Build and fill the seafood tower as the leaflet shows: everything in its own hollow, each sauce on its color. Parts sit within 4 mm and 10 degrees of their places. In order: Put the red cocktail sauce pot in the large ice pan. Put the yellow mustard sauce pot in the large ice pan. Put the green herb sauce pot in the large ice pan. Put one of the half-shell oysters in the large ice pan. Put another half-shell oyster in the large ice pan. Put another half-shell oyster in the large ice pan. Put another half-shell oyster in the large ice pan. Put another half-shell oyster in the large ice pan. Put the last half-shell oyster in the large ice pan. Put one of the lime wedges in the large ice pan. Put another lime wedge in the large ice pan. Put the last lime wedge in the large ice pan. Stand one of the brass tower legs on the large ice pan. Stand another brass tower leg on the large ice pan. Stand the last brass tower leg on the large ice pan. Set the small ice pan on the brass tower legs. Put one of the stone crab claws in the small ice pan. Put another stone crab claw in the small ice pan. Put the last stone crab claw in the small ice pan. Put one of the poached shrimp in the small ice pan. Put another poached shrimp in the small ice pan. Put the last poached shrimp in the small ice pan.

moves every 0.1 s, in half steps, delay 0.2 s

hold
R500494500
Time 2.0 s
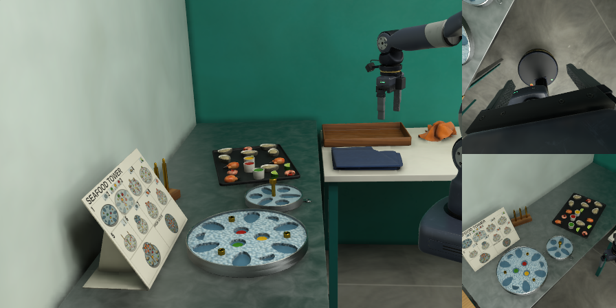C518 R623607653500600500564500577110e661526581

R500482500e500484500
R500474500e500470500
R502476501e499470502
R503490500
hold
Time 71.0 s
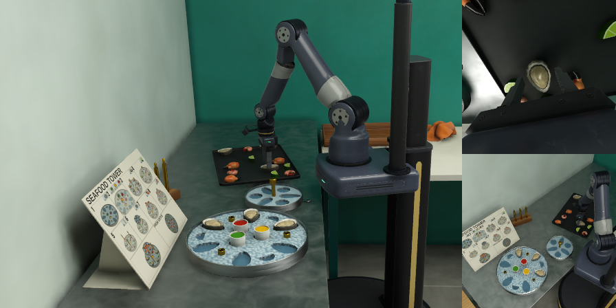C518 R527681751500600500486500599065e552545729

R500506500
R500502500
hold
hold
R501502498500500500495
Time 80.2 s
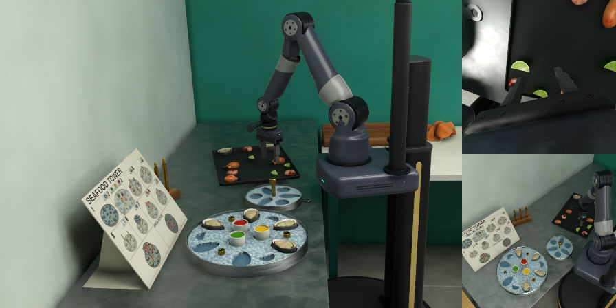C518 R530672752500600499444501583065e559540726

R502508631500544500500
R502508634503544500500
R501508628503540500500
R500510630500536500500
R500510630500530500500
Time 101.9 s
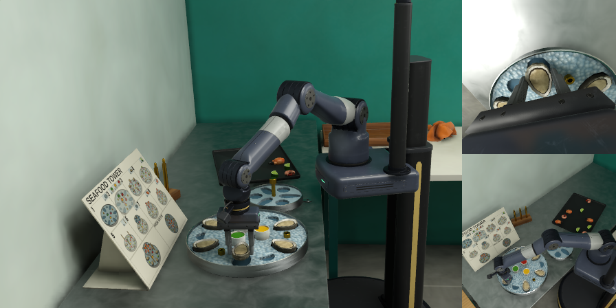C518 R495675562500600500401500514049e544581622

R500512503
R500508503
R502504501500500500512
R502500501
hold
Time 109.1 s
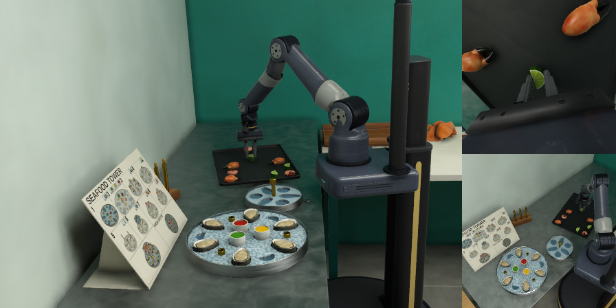C518 R511679785500600500400500493022e549557741

R472474387
R469480377500502500500
R470484380498504499500
R469486377498504499500
R469488377499504502500
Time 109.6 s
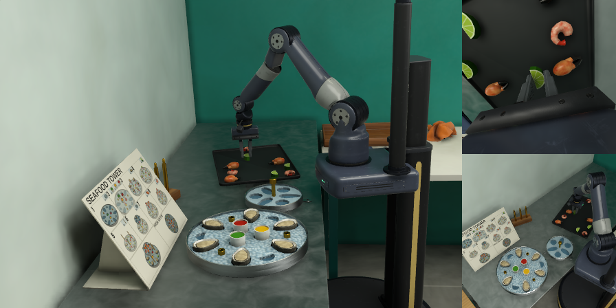C518 R504672758500600501400500495022e546547724

R469490377499504502500
R468492376499506502500
R468494379
R470494380498504499500
R469494377498504499500
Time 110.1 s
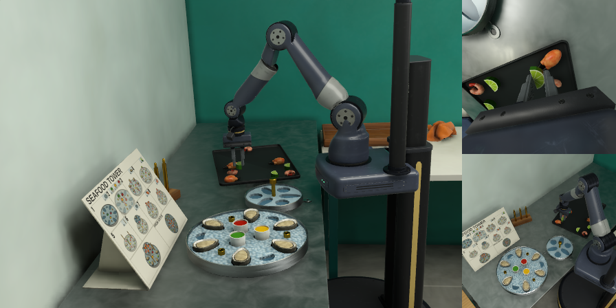C518 R495670724500600501400500499022e542543705

R469496377497504500500
R470498380499506502500
R468498379
R468496379498504499500
R469498377498504499500
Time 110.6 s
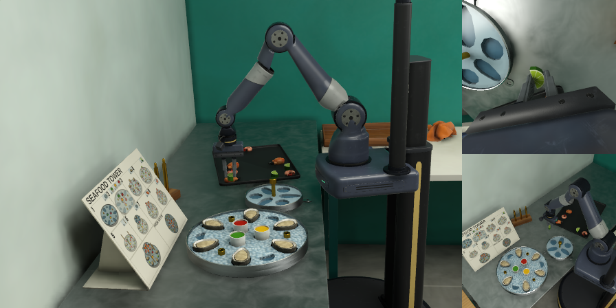C518 R487669691500600501400500504022e538544687

R469500377499504502500
R469498377499504502500
R469498377497506500500
R468500379
R468502381499504502500
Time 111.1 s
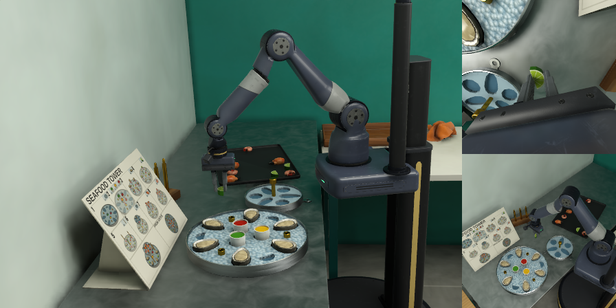C518 R478668657500600501400500508022e534550670

R469502377500504500500
R469502377500504500500
R468502379497504500500
R470504385497504500500
R474506393
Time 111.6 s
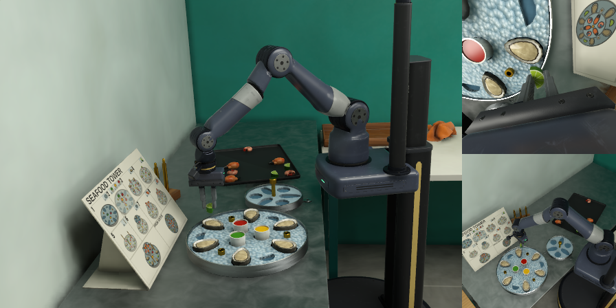C518 R469669624500600501401500512022e530562653

R482506420
R489506453499502502500
R494502478
hold
hold
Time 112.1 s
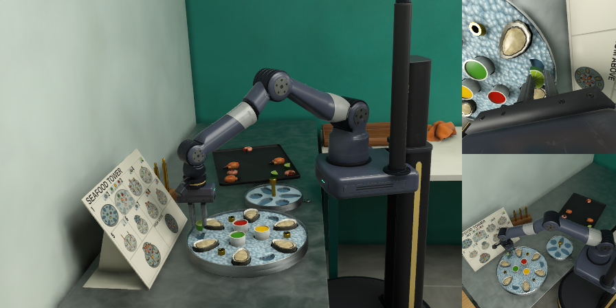C518 R464671602500600500401500514022e528575643

hold
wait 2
R503496505
R502496507
hold
hold
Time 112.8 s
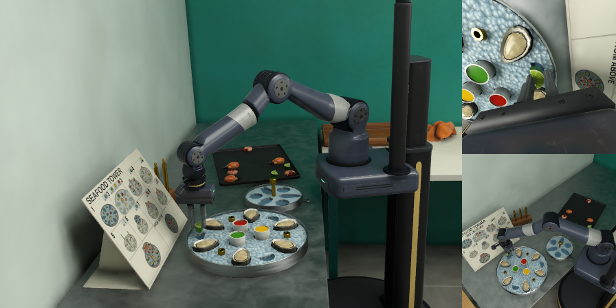C518 R464671602500600500401500514022e528575643

hold
R503512500
R503524500
R503526500
R503522502
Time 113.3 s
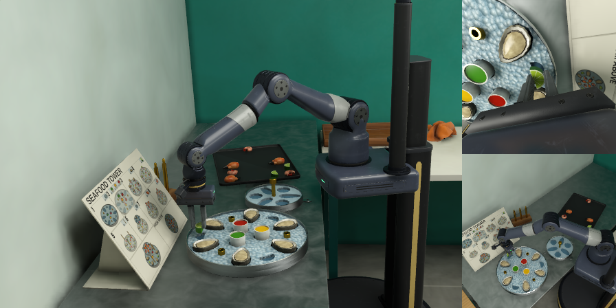C518 R464674602500600500401500514022e527576643

R503518502
R502512501
R502508501
R502504501500500500513
hold
